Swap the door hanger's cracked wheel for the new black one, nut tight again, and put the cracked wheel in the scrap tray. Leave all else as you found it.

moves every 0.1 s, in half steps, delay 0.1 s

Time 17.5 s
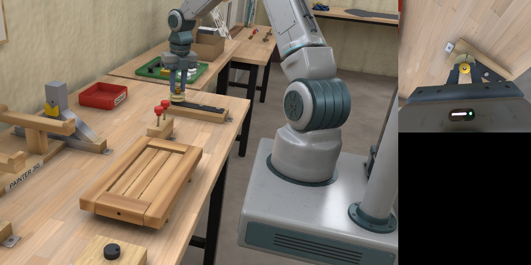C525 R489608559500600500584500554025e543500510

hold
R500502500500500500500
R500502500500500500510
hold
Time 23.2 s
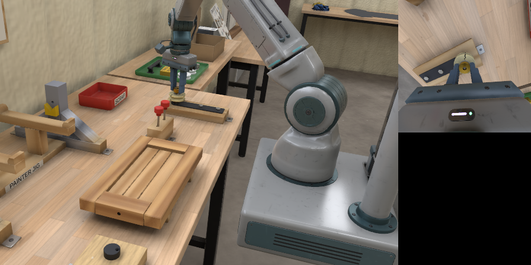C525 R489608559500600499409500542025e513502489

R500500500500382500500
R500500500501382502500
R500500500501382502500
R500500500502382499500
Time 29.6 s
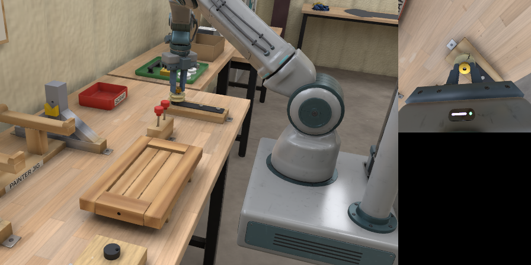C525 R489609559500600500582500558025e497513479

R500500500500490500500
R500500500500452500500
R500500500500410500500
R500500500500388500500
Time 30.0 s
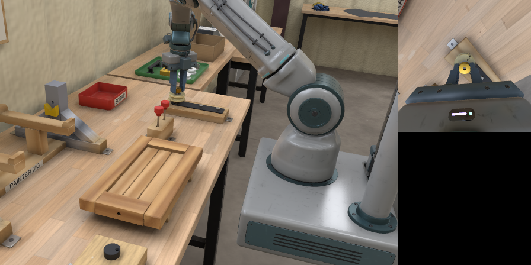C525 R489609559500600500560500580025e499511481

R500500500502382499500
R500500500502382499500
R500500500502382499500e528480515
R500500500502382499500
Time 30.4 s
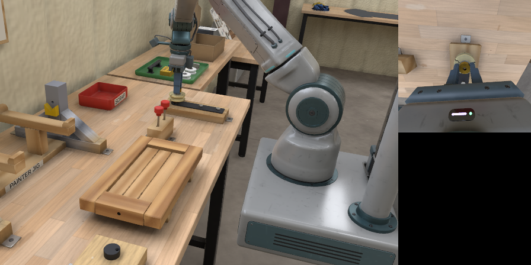C525 R489608559500600500491500600025e506506485

R500500500502380499500
R500500500500380500500
R500500500500382500500
R500500500500382500500
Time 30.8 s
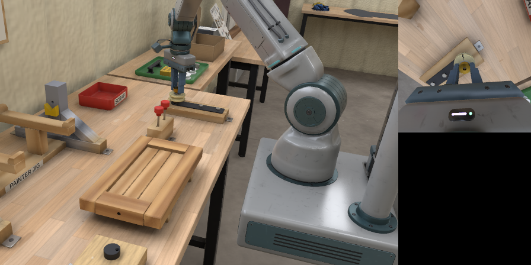C525 R489608559500600500414500551025e513502489

R500500500500382500500
R500500500500382500500
R500500500500382500500
R500500500500382500500
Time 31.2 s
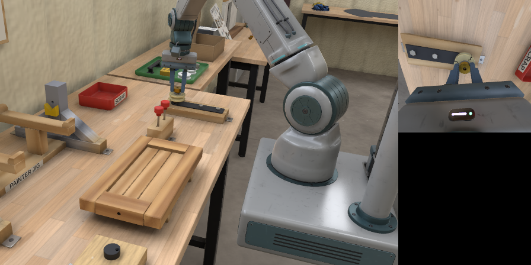C525 R489608559500600500402500481025e519500493

R500500500502382499500
R500500500502382499500
R500500500500382500500
R500500500500380500500
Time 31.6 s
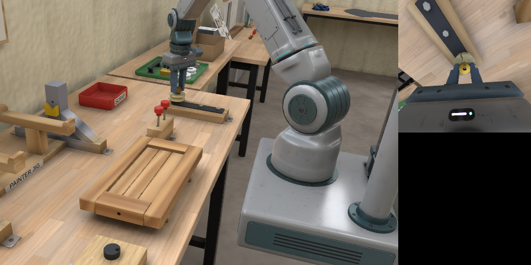C525 R489608559500600500448500414025e526498497

R500500500500380500500
R500500500502382499500
R500500500502382499500
R500500500500382500500
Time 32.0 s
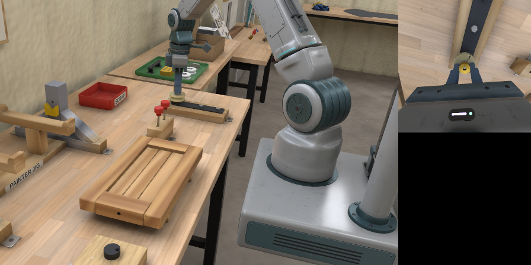C525 R489608559500600500539500408025e532498502

R500500500500382500500
R500500500502382499500
R500500500502382499500e523502516
R500500500500382500500
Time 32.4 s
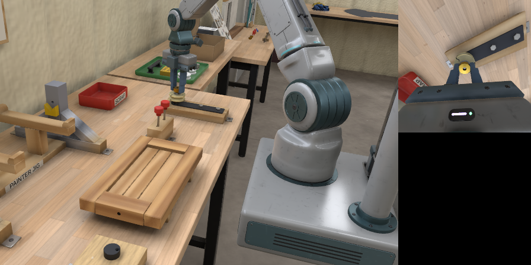C525 R489608559500600500591500458025e538498506

R500500500500382500500
R500500500500380500500
R500500500500388500500
R500500500500428500500
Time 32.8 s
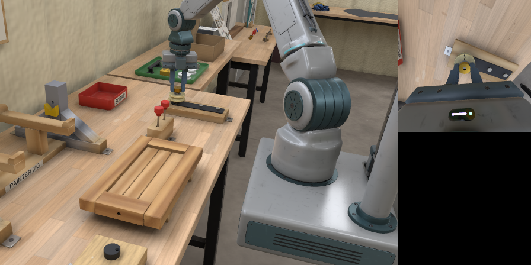C525 R489608559500600500588500548025e544500510

hold
R500500500502496499500
hold
hold
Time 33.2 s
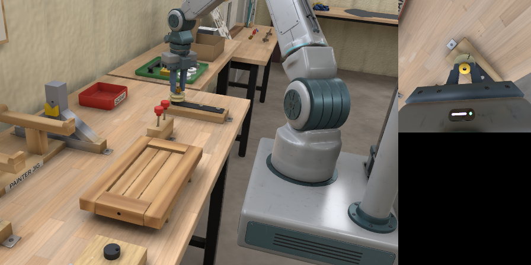C525 R489608559500600500581500558025e545500511

R500500500500500500510
hold
hold
hold
R502500499502508499500
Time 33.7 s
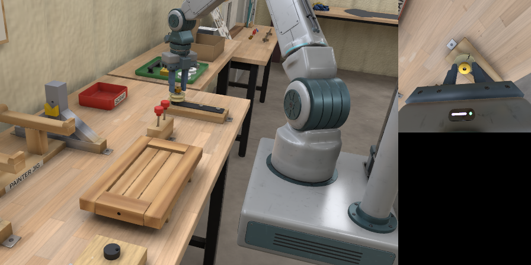C525 R489608559500600500581500558035e545500511

R502500499500546500500
R500500500500588500500
R498500501500614500500
R500500500500618500500
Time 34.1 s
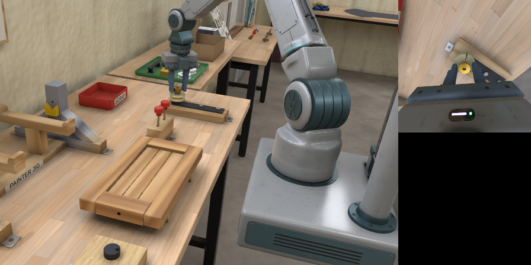C525 R489608559500600500599500511035e541499508

R500498500500618500500
R500498500501618502500
R500500500501620502500
R502500499500620500500
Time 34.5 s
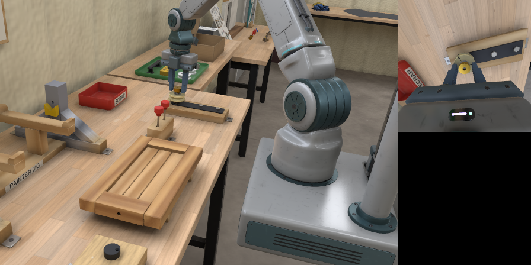C525 R489608559500600500581500441035e535498503

R500500500498618501500
R497500500500618500500
R500500500500618500500
R500500500500618500500
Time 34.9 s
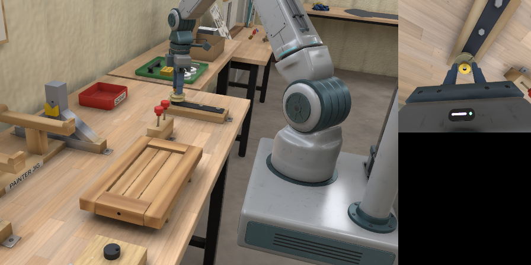C525 R489608559500600500500500400035e529498499

R502500499498618501500
R500500500498618501500
R500500500500618500500e464508476
R500500500500618500500
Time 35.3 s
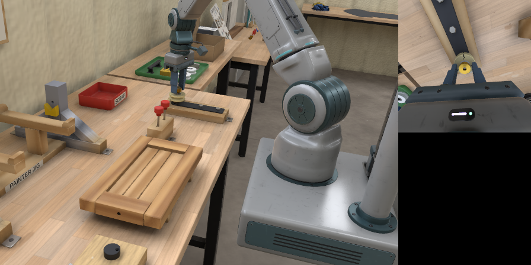C525 R489608559500600500433500426035e523499495

R499500498500618500500
R500500500500618500500
R500500500500618500500
R500500500500618500500
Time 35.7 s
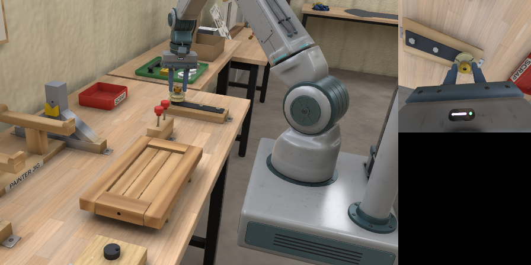C525 R489608559500600500401500511035e516501490

R500500500500618500500
R500500500500618500500
R500500500501618502500
R500500500501618502500
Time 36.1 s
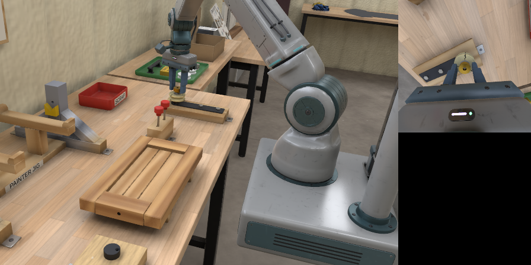C525 R489608559500600500433500574035e509504486

R502500499498618501500
R500500500498618501500e462526480
R500500500500618500500
R500500500500618500500
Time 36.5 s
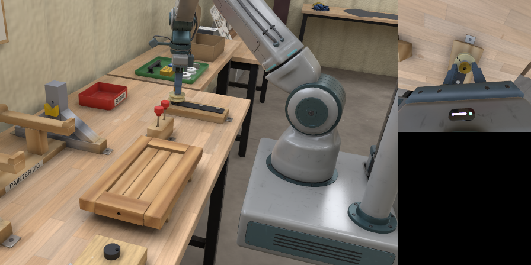C525 R489608559500600500510500599035e502508482

R500500500500618500500
R500500500500612500500
R500500500500572500500
R500500500500528500500
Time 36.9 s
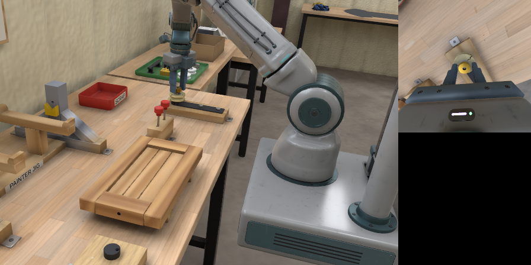C525 R489608559500600500578500562035e497513479

hold
R500500500500500500465
hold
hold
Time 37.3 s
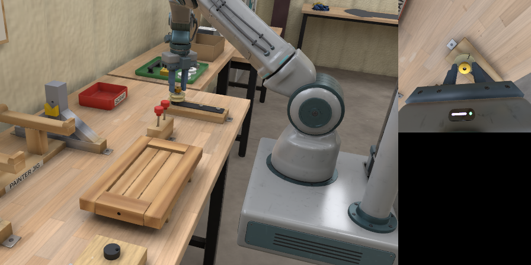C525 R489608559500600500582500558025e497513479

hold
R500500500500492500500
R500500500500456500500
R500500500500416500500
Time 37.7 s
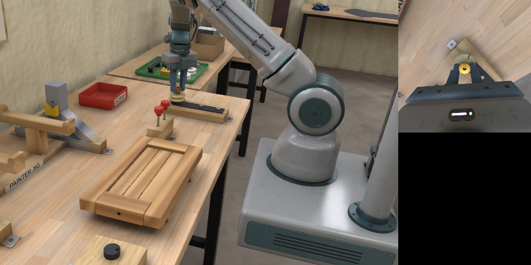C525 R489608559500600500574500567025e498512480

R500500500500392500500
R500500500500388500500
R500500500500388500500
R500500500502388499500
